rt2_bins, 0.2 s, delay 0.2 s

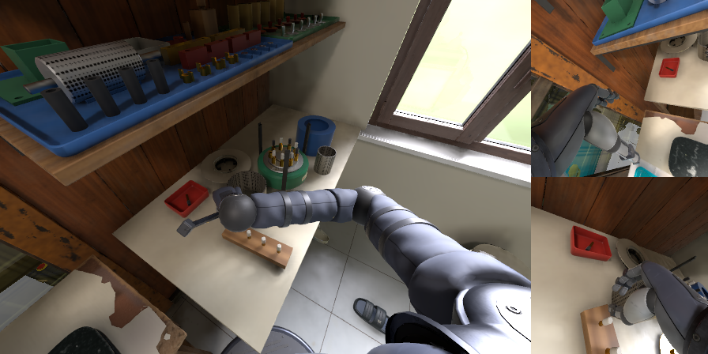R 474 23 100, 15 3 -99, 97 18 15, 22, tips 15 28 125, 24 65 125, 7 66 125, -10 40 66, -21 39 60. L 300 399 432, 0 0 -100, -100 0 0, 96, tips 15 12 123, 21 -106 124, 4 -106 125, -13 -107 122, -28 -104 102. Base. Head -13 46. Camera 129 -19 592, 68 -16 -72, -23 -97 0

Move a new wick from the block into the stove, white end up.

0 126 126 126 126 130 131 197 128 128 128 128 128 128 128 128 128 128 128 128 128 128 128 128 128 128 128 128 128 0 128 128 128 128 128 128 128 128 128 128 128 128 128 128 128 128 128 128 128 128
